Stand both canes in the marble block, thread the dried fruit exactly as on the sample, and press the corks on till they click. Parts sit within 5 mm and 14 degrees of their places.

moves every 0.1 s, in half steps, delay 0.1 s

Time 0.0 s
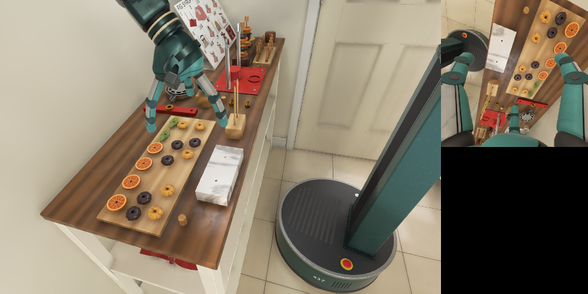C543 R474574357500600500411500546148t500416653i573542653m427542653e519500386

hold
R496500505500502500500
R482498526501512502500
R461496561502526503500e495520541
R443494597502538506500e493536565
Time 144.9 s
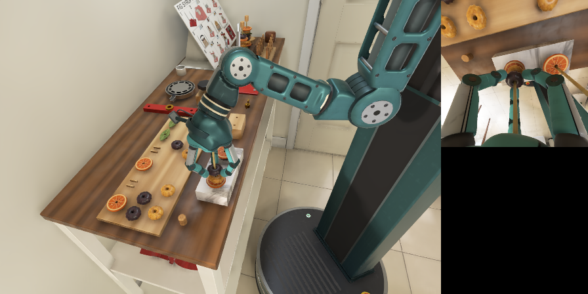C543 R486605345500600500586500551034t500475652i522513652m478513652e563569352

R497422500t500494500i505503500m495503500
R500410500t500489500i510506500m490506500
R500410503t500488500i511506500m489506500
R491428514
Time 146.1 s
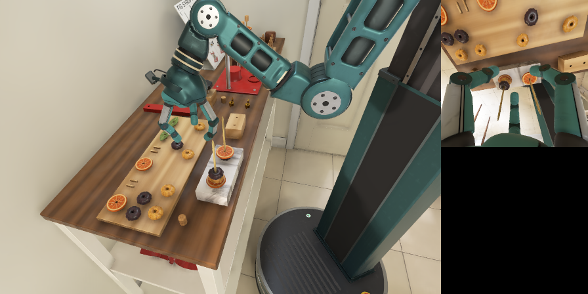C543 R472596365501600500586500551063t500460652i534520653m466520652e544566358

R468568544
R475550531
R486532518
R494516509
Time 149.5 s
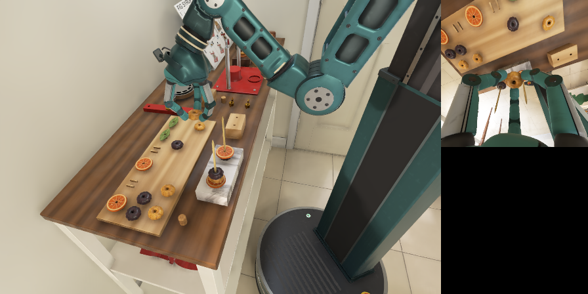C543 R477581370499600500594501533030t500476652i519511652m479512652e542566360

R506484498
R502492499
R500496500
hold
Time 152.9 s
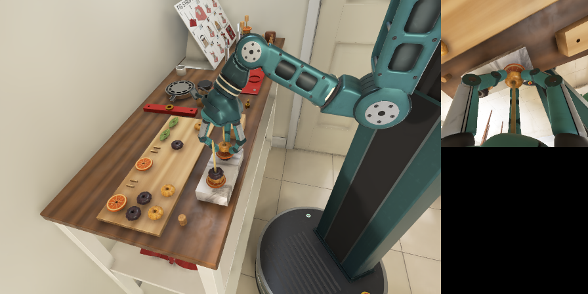C543 R492608366499600500595501532030t500476652i519511652m479512652e569569351

R499494498t500499500i501500500m499500500
R499482498t500499500i501501500m499501500
R500468500t500498500i502501500m498501500
R500446500t500498500i502501500m498501500
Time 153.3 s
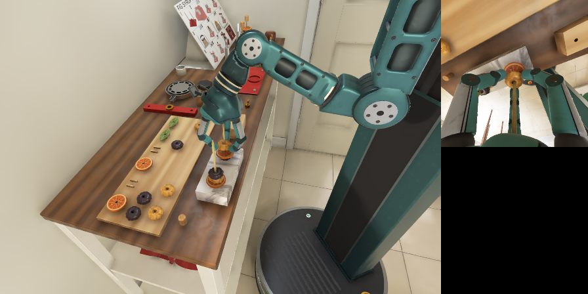C543 R492604366499600500595501532034t500474652i521512652m478513652e568569351

R500424500t500494500i506504500m495503500
R498410501t500489500i511506500m491505500
R492410503t500489500i512507500m490506500
R471426514
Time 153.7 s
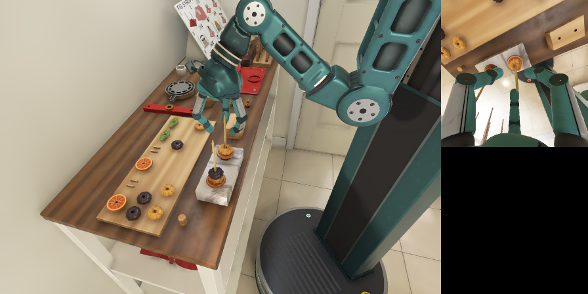C543 R492586366499600500595501532054t500464652i530517652m470517652e558569354

R446450528
R426486538500502497500t500498500m498501500
R418518541
R423548537
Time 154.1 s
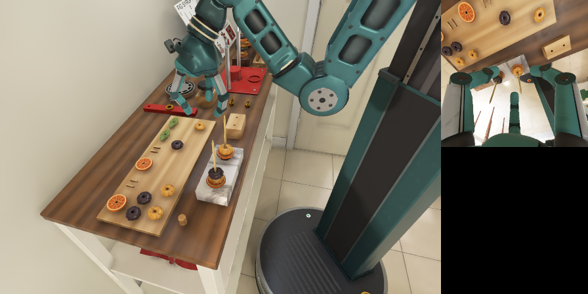C543 R478582373500600500595500531063t500460652i535520652m466520652e542565361

R432570533
R441584529500502503500
R446586528
R450580527
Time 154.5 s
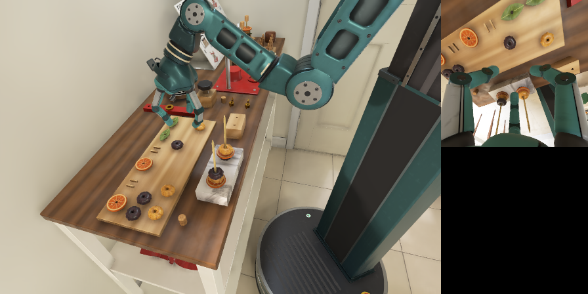C543 R464598380501600499595500530063t500460652i535520652m466520652e538564363

R455570523
R466552515
R482534509
R491516504
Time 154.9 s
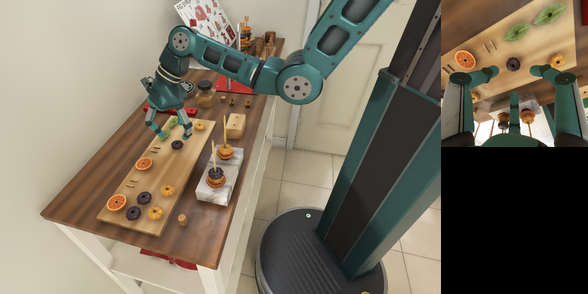C543 R457609384500600499595500530063t500460652i535520652m466520652e534562365

R497506502
R500502500
hold
hold
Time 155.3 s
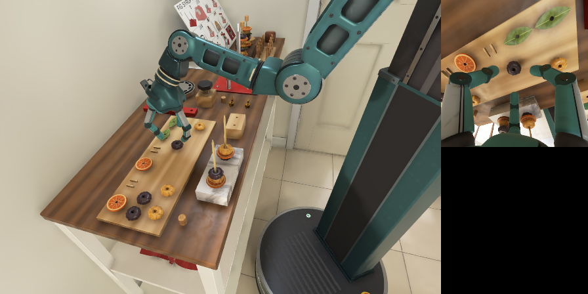C543 R456610384500600500595501530063t500460652i535520652m466520652e534562365

hold
R500512500t500504500i496498500m504498500
R497524500
R497534500t500504500i496498500m504498500
R497536500t500504500i496498500m504498500
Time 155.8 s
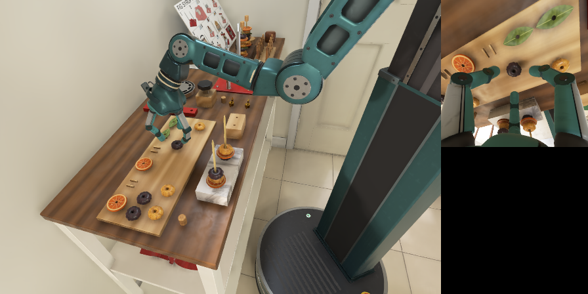C543 R456613384500600500595500530056t500463652i532518652m469518652e534562365

R498534501t500504500i496498500m504498500
R500528500t500504500i496498500m504498500
R500520500t500504500i496498500m504498500
R500512500t500504500i496498500m504498500
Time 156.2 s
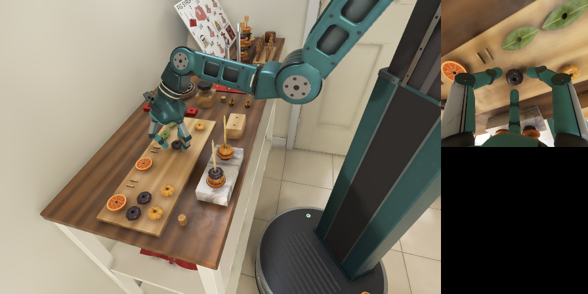C543 R456620385500600500595500530047t500468652i528516652m473516652e534562365

Rt500504500i496498500m504498500
R500500500t500504500i496498500m504498500
Rt500504500i496498500m504498500
Rt500504500i496498500m504498500
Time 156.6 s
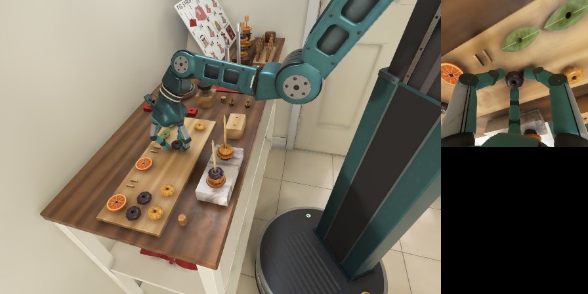C543 R456621385499600500595501530037t500473652i523514652m477513652e534562365

Rt500504500i496498500m504498500
R500498500t500501500i498499499m501499499
R502484499t500503498i494497497m505497497
R502464499t500505498i491495496m508495496
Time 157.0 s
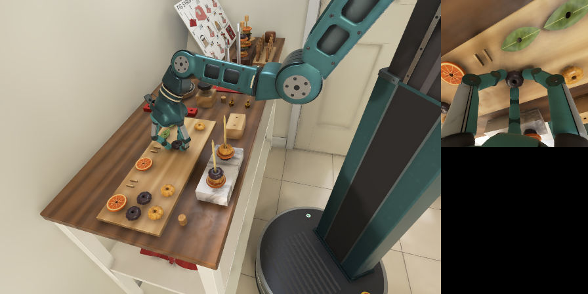C543 R456621385500600500595500530034t500475652i522513653m479512652e534562365

R511440492
R525424484i493496497
R541414472t500505498
R554412465
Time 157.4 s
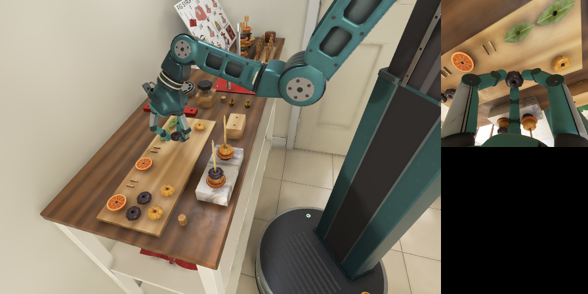C543 R459607382499600500595501530031t500475652i521512652m480512652e538564363

R557410463
R557412463500498497500
R554420465
R545430469
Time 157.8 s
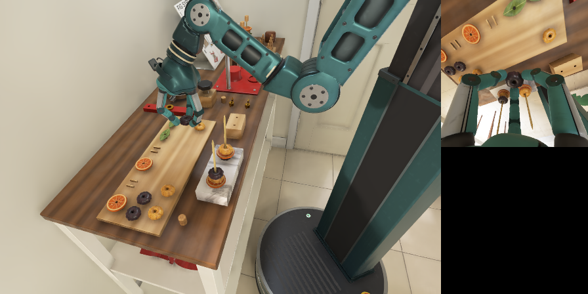C543 R472588374499600500595501531031t500475652i520512652m480512652e542565360

R532450479
R519468486
R510482493
R505492496
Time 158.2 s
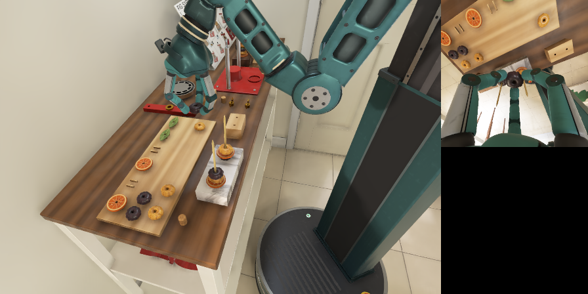C543 R478578369500600500595500531031t500475652i520512652m480512652e541565360

hold
hold
R500498500
R500498500
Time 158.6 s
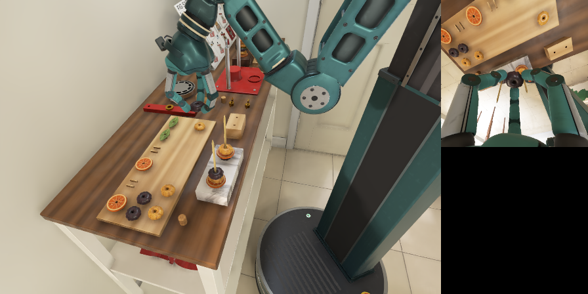C543 R478578369500600500595500531031t500475652i520512652m480512652e541565360

hold
Rm506496498
hold
hold
R513500498
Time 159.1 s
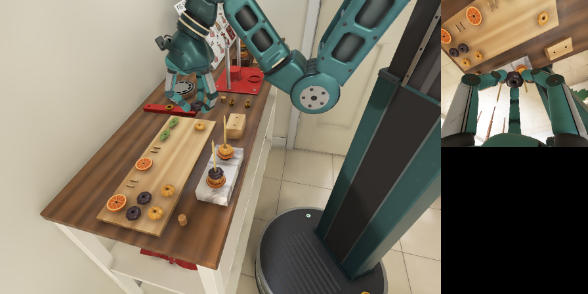C543 R478577369500600500595500531031t500475652i520512652m480512652e540565360

R526500495
R542500493t500505498i494496498m506495497
R553500491i494496498m506495497
R553500491i494496498m506495497
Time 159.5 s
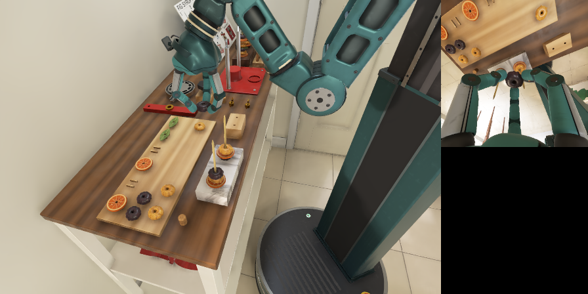C543 R485578368500600500595500531031t500475652i520512652m480512652e547567358

R544502492i494496497m506495497
R529506496i494495497m506495497
R516510498i494495497m505495497
R507512500i494495497m505495497
